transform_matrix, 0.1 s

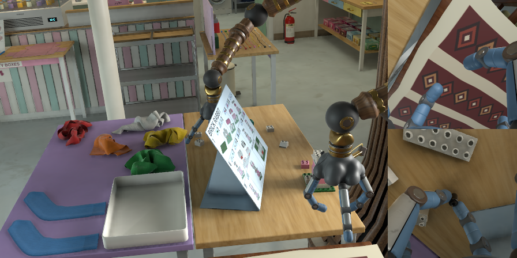R 713 -114 27, 1 0 -100, -25 97 -1, 10, tips 0 -15 178, 133 0 169, 0 14 178, -137 0 165. L 452 706 157, 0 0 -100, -99 15 0, 53, tips 0 36 166, 146 0 158, 0 -36 166, -146 0 158. Base. Camera 858 1739 909, -2 -91 -41, -99 6 -8
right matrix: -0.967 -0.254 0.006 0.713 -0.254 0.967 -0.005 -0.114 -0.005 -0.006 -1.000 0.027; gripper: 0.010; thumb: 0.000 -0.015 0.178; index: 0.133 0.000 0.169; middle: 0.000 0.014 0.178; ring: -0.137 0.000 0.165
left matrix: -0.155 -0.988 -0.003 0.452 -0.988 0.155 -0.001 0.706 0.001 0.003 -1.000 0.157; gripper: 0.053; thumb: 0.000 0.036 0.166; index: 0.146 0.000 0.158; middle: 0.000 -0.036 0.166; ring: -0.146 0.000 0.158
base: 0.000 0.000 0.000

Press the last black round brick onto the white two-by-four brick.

right matrix: -0.967 -0.254 0.005 0.691 -0.254 0.967 -0.006 -0.121 -0.003 -0.007 -1.000 0.049; gripper: 0.000; thumb: 0.000 -0.008 0.175; index: 0.130 0.000 0.170; middle: 0.000 0.004 0.172; ring: -0.129 0.000 0.170
left matrix: -0.155 -0.988 -0.003 0.451 -0.988 0.155 -0.001 0.706 0.001 0.002 -1.000 0.158
